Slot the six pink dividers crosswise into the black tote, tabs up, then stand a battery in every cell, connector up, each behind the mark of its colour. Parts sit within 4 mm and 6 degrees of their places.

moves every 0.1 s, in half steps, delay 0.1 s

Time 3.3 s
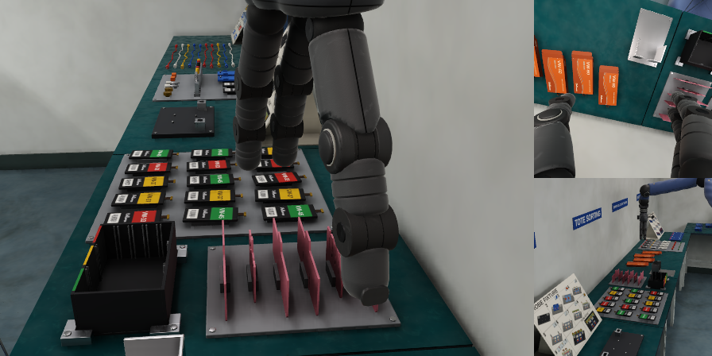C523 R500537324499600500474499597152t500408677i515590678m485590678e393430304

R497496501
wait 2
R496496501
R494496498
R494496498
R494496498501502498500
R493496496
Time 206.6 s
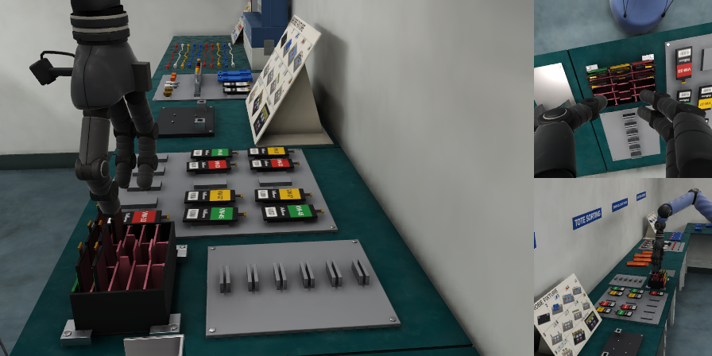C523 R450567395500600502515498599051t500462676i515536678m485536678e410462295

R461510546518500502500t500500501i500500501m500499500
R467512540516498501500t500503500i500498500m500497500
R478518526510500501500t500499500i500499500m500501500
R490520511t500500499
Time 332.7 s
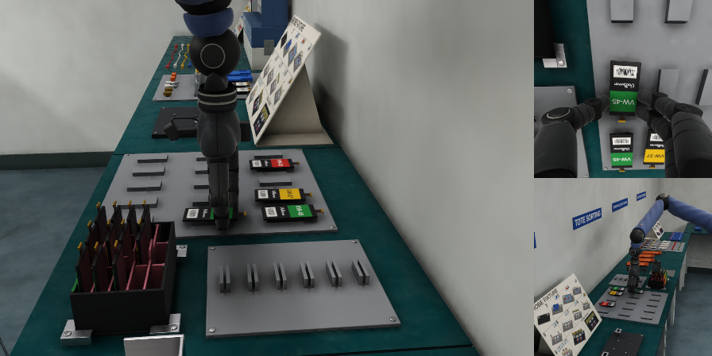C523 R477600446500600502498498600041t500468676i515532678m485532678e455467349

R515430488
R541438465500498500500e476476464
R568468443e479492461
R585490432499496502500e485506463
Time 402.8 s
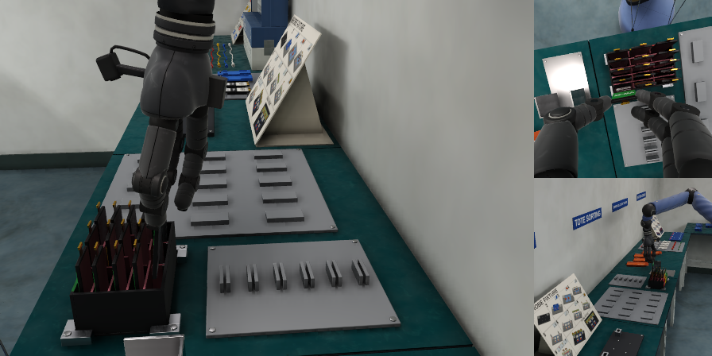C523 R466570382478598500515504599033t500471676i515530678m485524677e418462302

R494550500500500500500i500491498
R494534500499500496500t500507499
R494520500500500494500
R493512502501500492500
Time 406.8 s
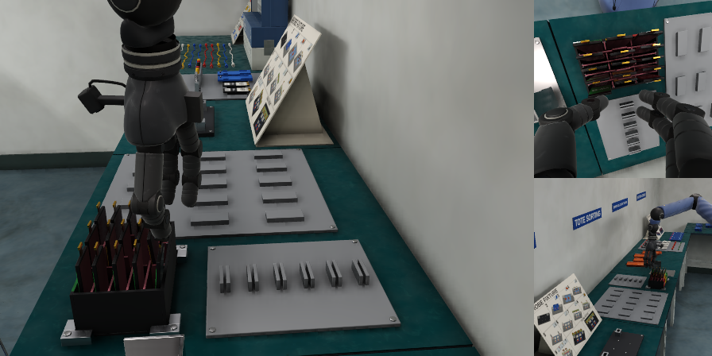C523 R465574393499599515515485598048t500464676i515535678m485534678e407472290

R497500501
hold
R496500501
R491500501
R489498501t500498500
R489500501
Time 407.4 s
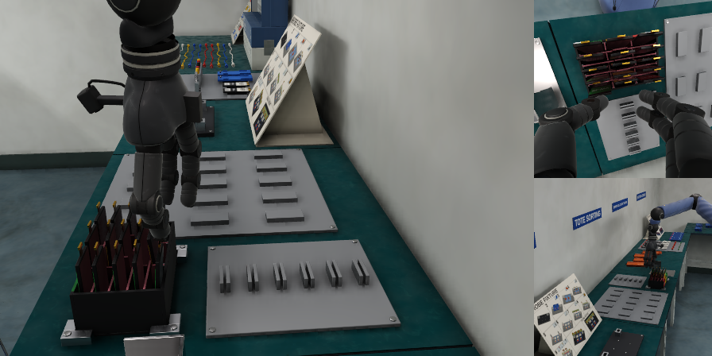C523 R464574393499599515515485598048t500464676i515535678m485534678e407472290

R491500501t500498501
R491498501
hold
R496500501
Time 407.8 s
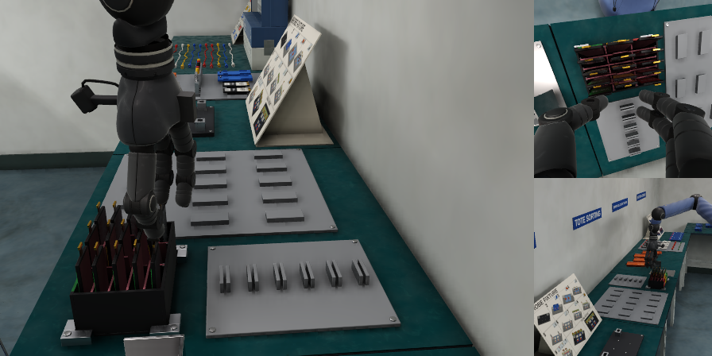C523 R463574392499599515515485598048t500464677i515535678m485534678e406473289

hold
hold
R497498501
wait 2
R497496501t500498500
R497494501
R497492501t500498500
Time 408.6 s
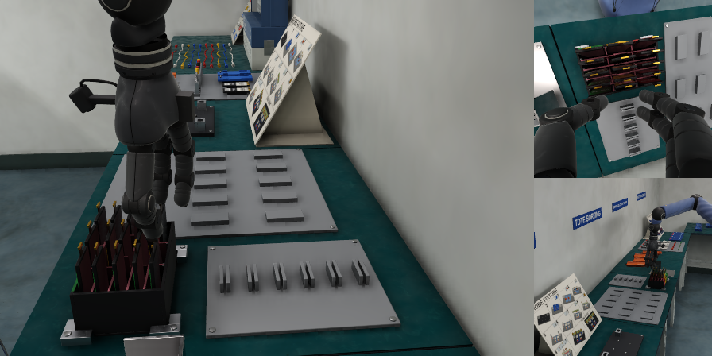C523 R462573392499599515515485598049t500463677i515535678m485534678e406473289

R498484506498500499500i500501500m500502500
R502476511492500499500t500501500e518468523
R508472520485500499500t500501500e535444546
R514476528480500497500
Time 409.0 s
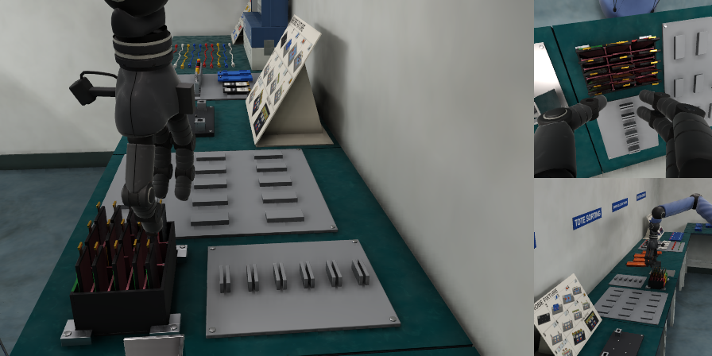C523 R463571393499599513515487598051t500462677i515536678m485535678e408470291

R512482525482500498500
R506490515490500499500
hold
hold
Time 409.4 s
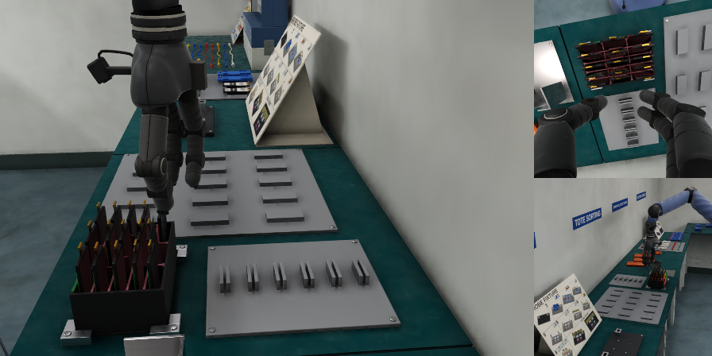C523 R466568397500600502515498599051t500463677i515536678m485536678e416459302

hold
hold
hold
hold
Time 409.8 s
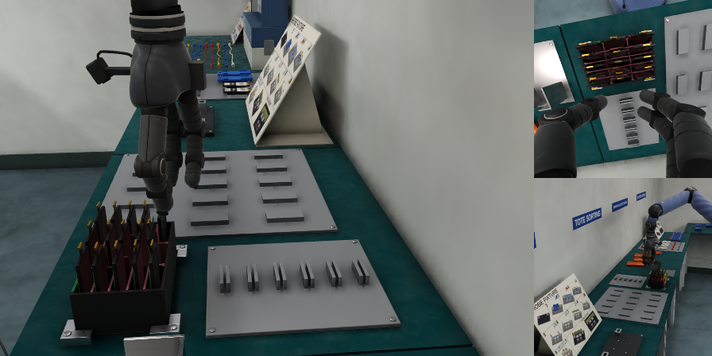C523 R466568397500600502515498599051t500463677i515536678m485536678e416459302

hold
hold
hold
hold
R481500519508500501500t500501500i500499500m500499500
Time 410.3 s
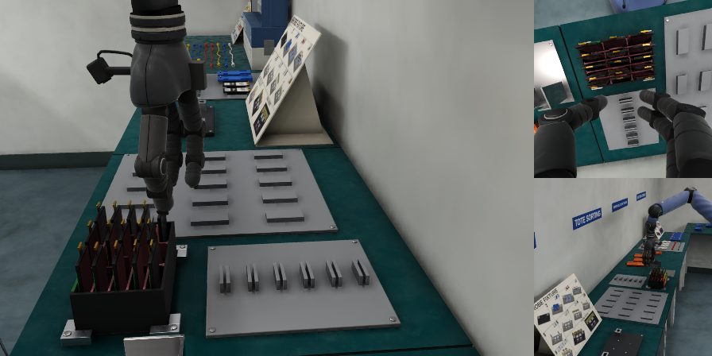C523 R466568397500600502515498599051t500463677i515536678m485536678e416459302

R464506536516500501500
R461510540518500502500
R467512535516500501500
R480516523512500502500e489526482
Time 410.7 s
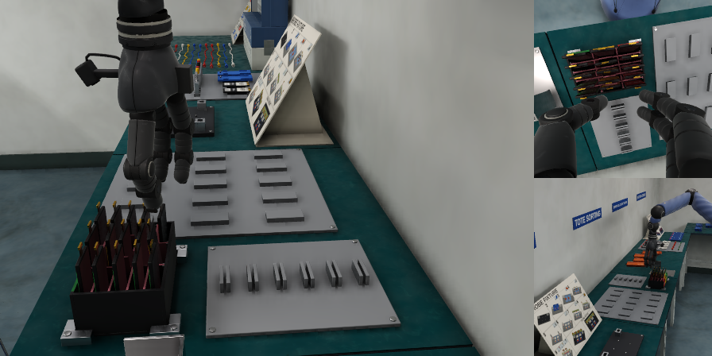C523 R460569404499599512515488598049t500463677i515535678m485535678e414464297

R490520509
R497514503
R497508503
R497502501
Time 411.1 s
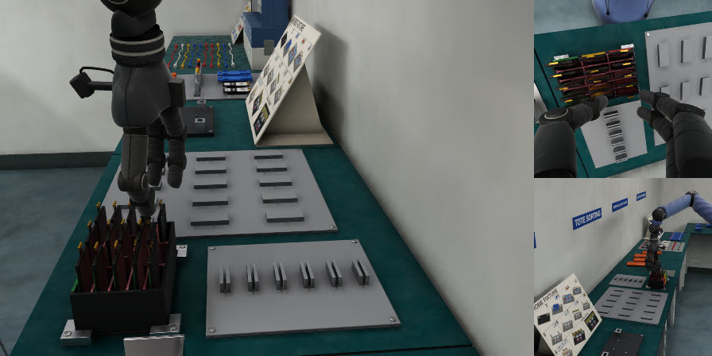C523 R458573406498599515515485598049t500463677i515535678m485535678e414466297

R499500502
hold
R499500502
hold
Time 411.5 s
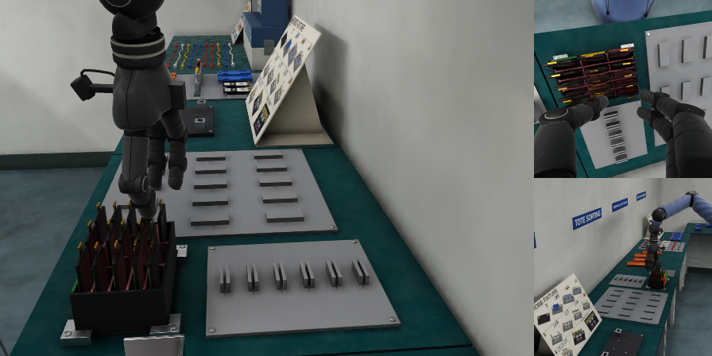C523 R458574406498599515515485598049t500464677i515535678m485535678e414466297

hold
R499500502t500499500
R504500501
R506500502
R506500502
R503500503
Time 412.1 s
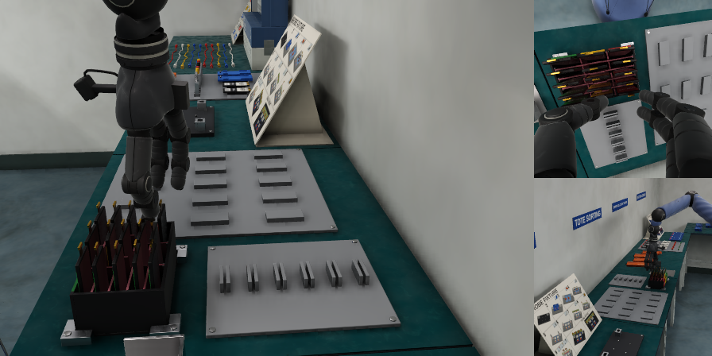C523 R459574406498599515515485598049t500464676i515535678m485535678e415466297

R501500503e500518494
Re499526489
hold
R497498501e499520491
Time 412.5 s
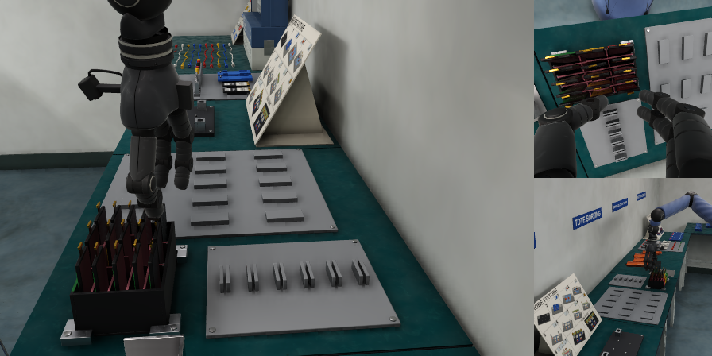C523 R460574406498599515515485598049t500464676i515535678m485535678e415468297

hold
R497498501t500499500
R497496501t500498501
hold
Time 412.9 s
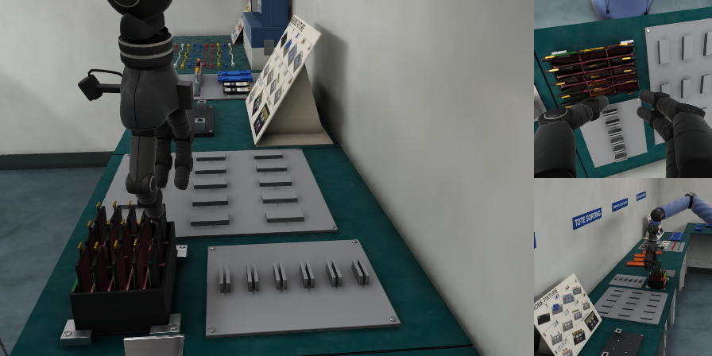C523 R460574406498599516515485598049t500464676i515535678m485535678e415470297

R497496501
R497492501
R499488504t500498500i500501500m500501500
R503480510494500498500t500499499
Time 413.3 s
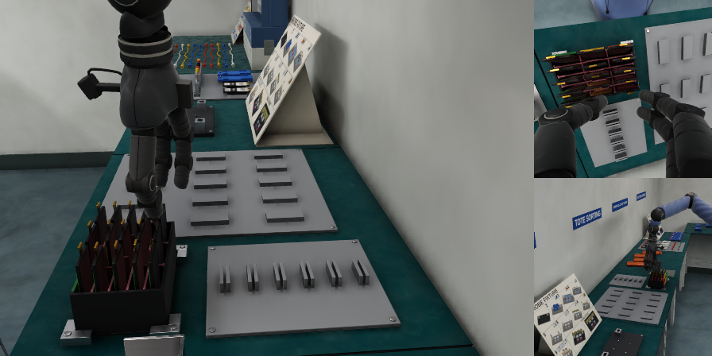C523 R460573406499599516515485598050t500462677i515535678m485535678e415469297

R507474515488500498500t500500499
R514474526482500498500t500501500
R516478529479500499500
R510486520485500499500
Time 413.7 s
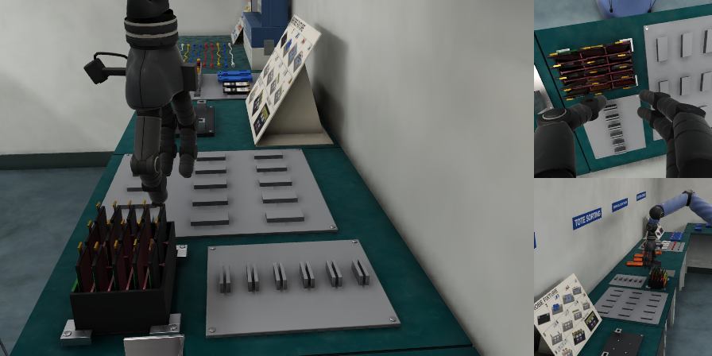C523 R463569408500600508515492599052t500462676i515536678m485536678e421462304

R502494507
hold
hold
hold
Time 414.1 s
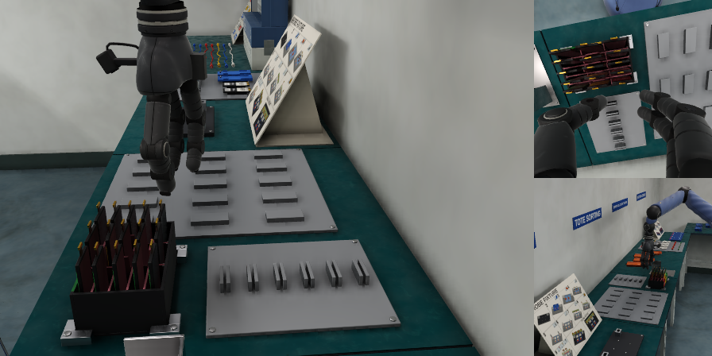C523 R464568410500600502515498599051t500462677i515536678m485536678e425458311

hold
hold
hold
R497496501
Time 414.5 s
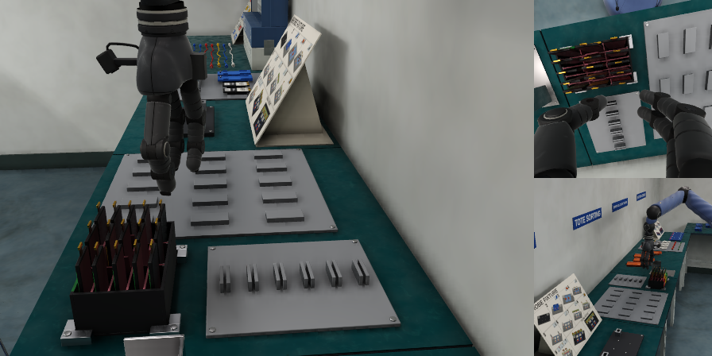C523 R464568410500600502515498599051t500462677i515536678m485536678e425458311

hold
R496494499t500496500i500504500m500504500
R490480486t500488500i500512500m500512500e481498483
R481464468
R473450455
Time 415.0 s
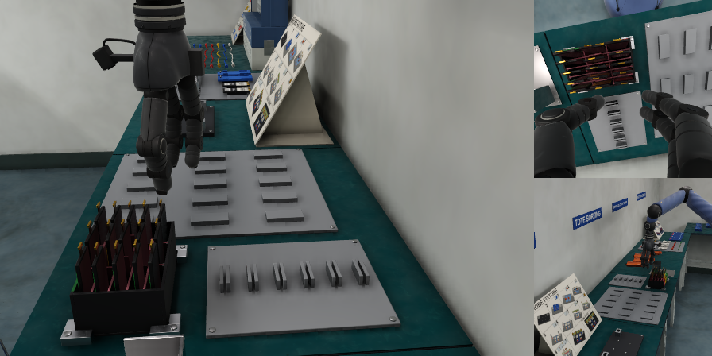C523 R463565408500600502515498599065t500455677i515543678m485543678e424457310

R471444448e449504451
R476446452e447484463
R479456463497498501500e455480472
R486472480e474490485
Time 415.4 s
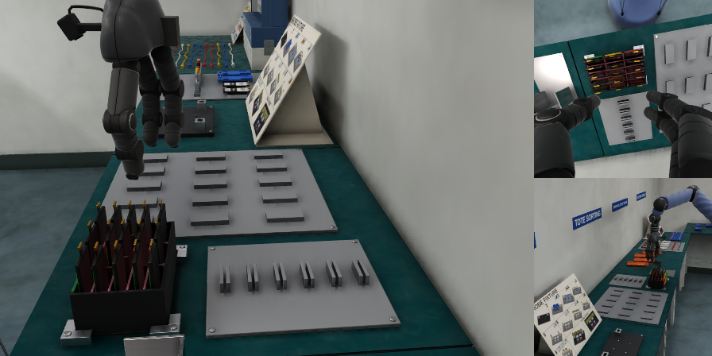C523 R458555398500600503515497599074t500451677i515548678m485548678e412456300

R494488494e492500493
Re499502497
hold
hold
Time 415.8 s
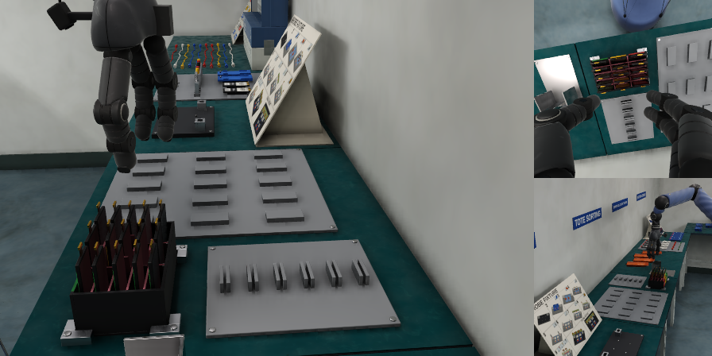C523 R457553396500600502514498599074t500451677i515548678m485548678e409454299

hold
hold
hold
hold
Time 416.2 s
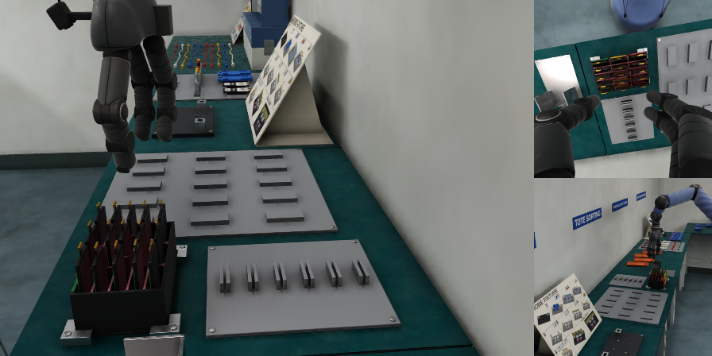C523 R457552396500600502514498599074t500451677i515548678m485548678e409454299

hold
hold
hold
hold
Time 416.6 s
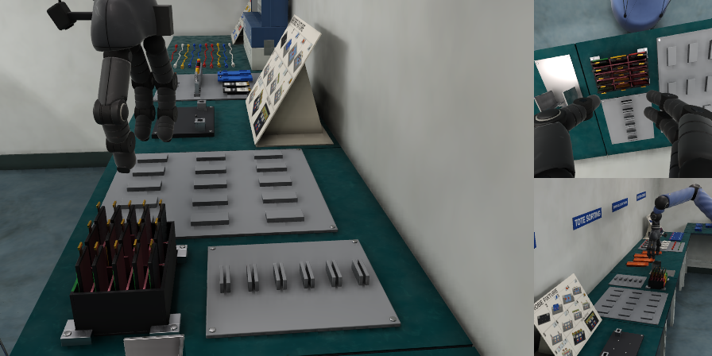C523 R457553396500600502514498599074t500451677i515548678m485548678e409454299

done
